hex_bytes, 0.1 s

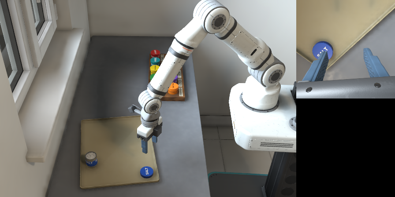R 10 1097 1101, 0 100 1, 55 -1 84, 61. Base. Camera 1196, 0 62 79, 100 0 0

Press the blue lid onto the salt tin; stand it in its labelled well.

7BC74B8A08107F77EB71F800800800
